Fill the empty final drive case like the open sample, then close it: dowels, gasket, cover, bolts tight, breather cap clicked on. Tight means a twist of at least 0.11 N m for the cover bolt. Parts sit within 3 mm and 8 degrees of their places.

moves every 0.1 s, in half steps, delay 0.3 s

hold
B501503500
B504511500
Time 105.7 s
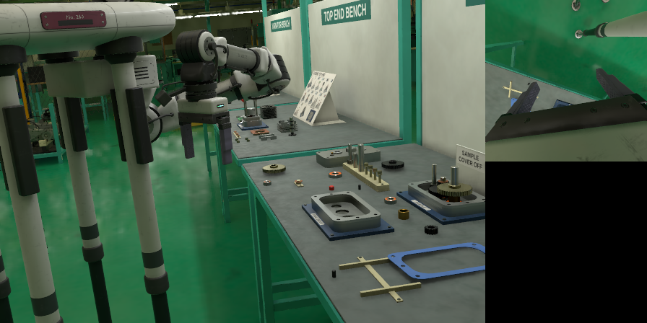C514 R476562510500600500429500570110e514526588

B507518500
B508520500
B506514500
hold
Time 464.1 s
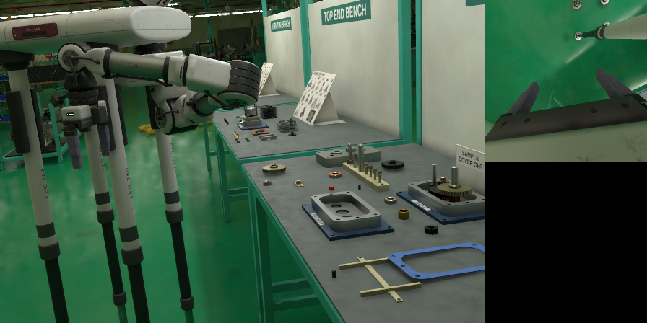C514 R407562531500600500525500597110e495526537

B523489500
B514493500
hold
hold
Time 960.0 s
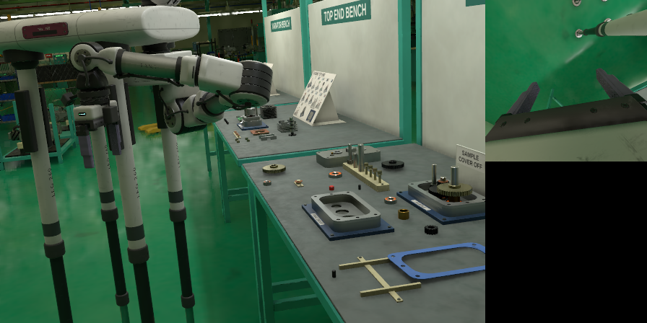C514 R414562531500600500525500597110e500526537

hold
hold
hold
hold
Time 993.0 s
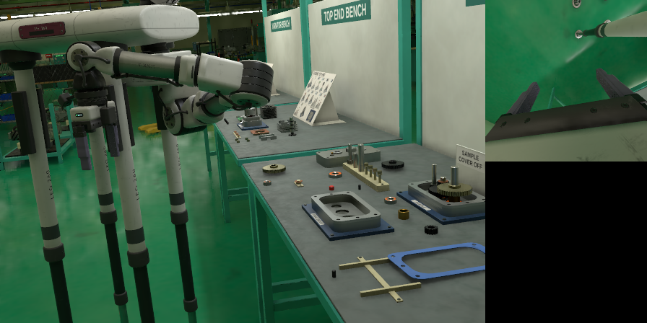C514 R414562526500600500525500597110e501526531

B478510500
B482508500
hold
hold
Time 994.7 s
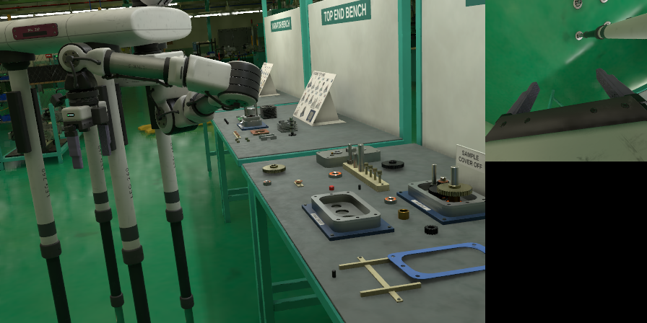C514 R407562533500600500525500597110e494526539

hold
hold
hold
hold
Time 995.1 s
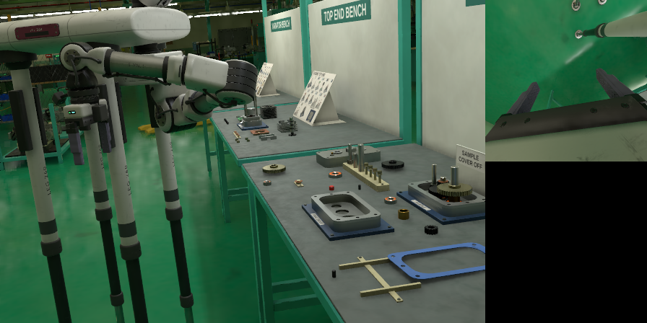C514 R406562538500600500525500597110e493526544

hold
B501498500
B504491500
B508484500
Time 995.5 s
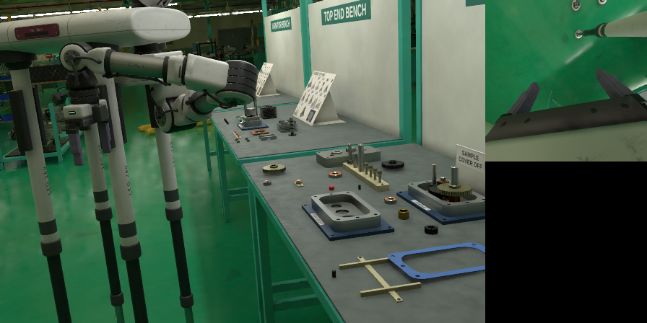C514 R406562538500600500525500597110e493526544

B510481500
B508485500
hold
hold
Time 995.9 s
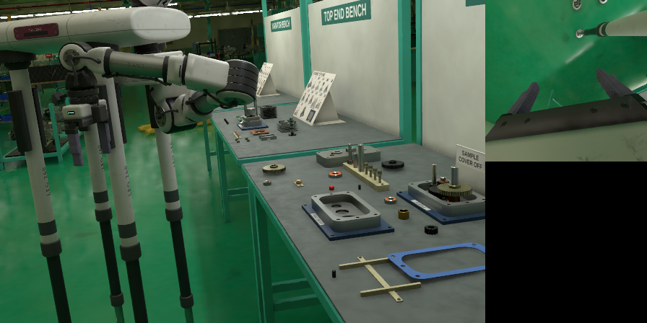C514 R407562535500600500525500597110e494526540

hold
hold
hold
hold
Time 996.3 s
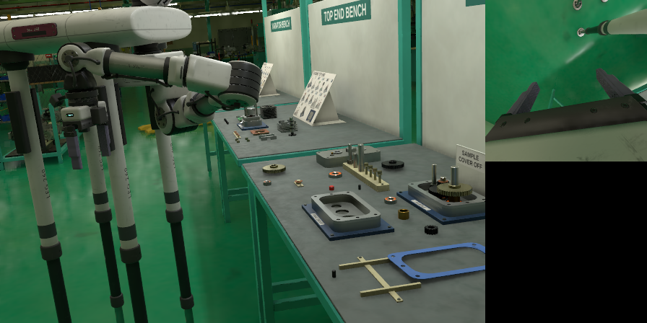C514 R408562530500600500525500597110e495526536

hold
B502499500
B510497500
B520494500
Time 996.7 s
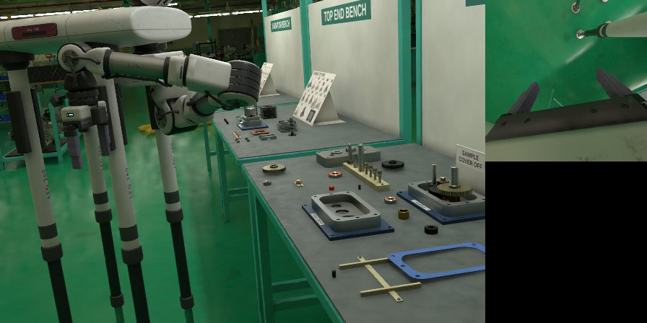C514 R408562530500600500525500597110e495526536

B523493500
B515495500
hold
hold
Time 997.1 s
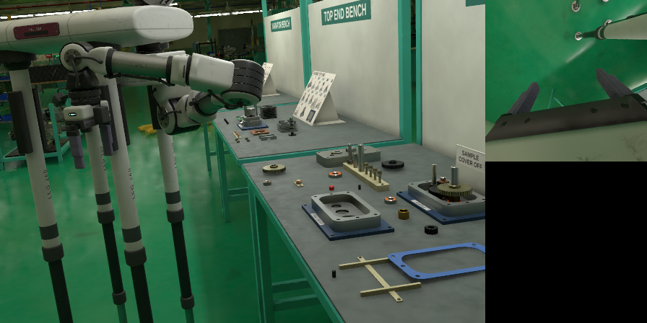C514 R412562527500600500525500597110e501526532

hold
hold
hold
hold
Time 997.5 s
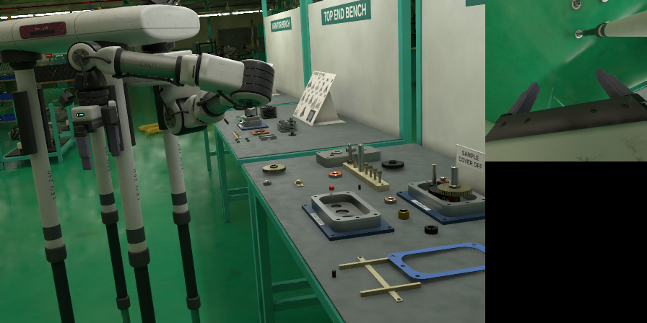C514 R414562526500600500525500597110e502526531

hold
hold
B498501500
B490504500
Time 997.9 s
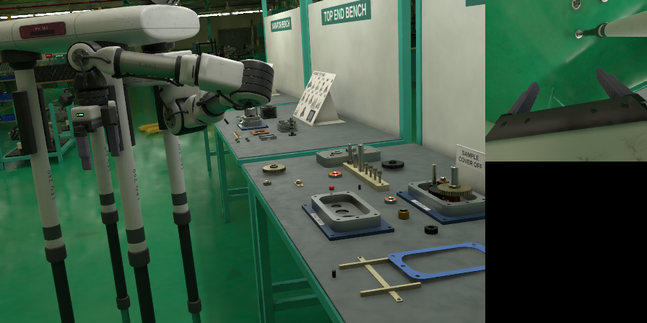C514 R414562526500600500525500597110e502526531

B481507500
B479508500
B487506500
hold
hold
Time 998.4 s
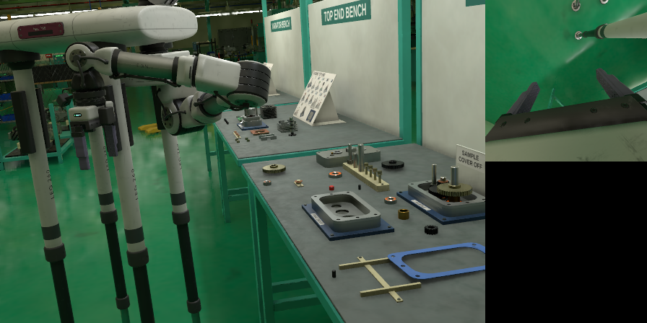C514 R410562529500600500525500597110e496526535

hold
hold
hold
hold
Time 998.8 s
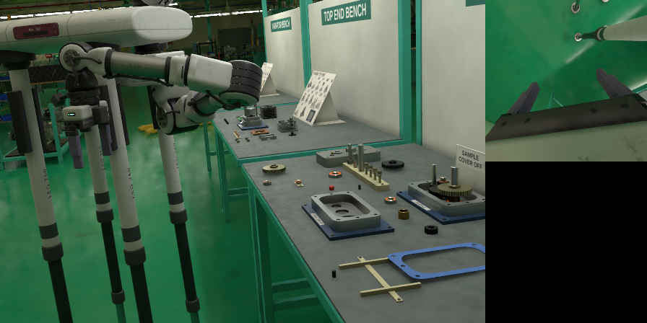C514 R408562531500600500525500597110e495526536

hold
hold
B498501500
B489505500
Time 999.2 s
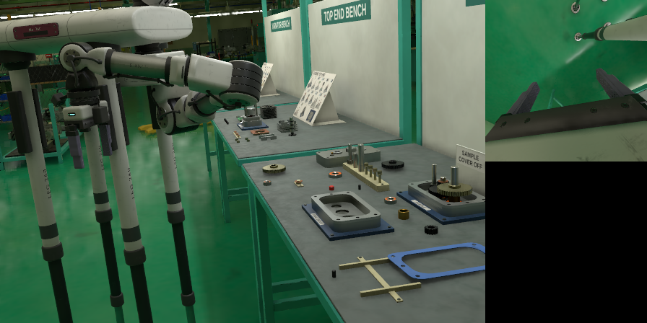C514 R408562531500600500525500597110e496526536

B479509500
B477510500
B485507500
hold
hold
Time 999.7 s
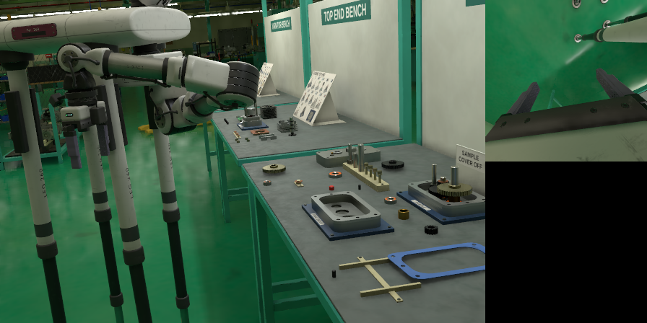C514 R405562533500600500525500597110e492526539

hold
hold
hold
hold
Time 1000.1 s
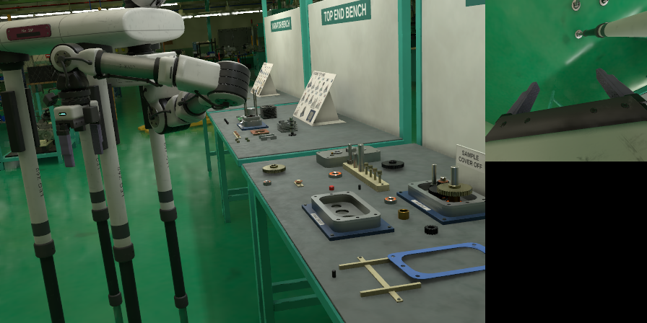C514 R402562536500600500525500597110e488526542

B502499500
B510497500
B520494500
B523493500
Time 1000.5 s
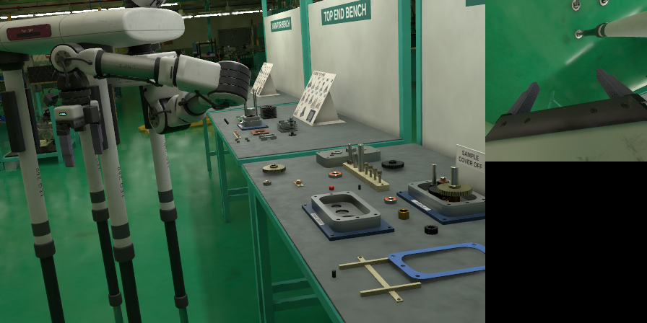C514 R402562536500600500525500597110e489526542

B514495500
hold
hold
hold
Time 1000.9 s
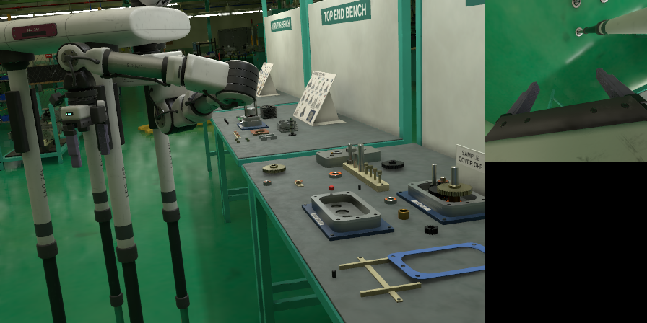C514 R409562532500600500525500597110e496526537

hold
hold
hold
hold
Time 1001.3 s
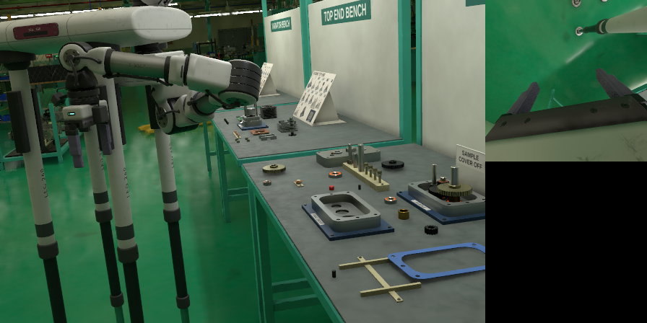C514 R408562532500600500525500597110e495526537

hold
B498501500
B489503500
B479505500
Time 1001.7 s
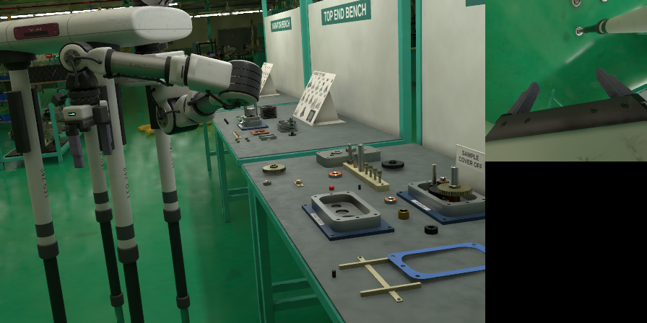C514 R408562532500600500525500597110e495526537

B478505500
B487503500
hold
hold
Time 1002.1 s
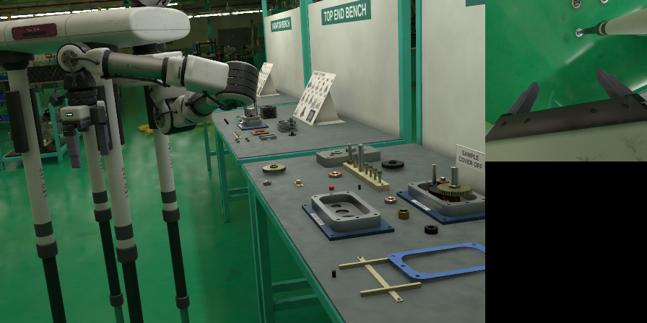C514 R403562535500600500525500597110e489526541

hold
hold
hold
hold
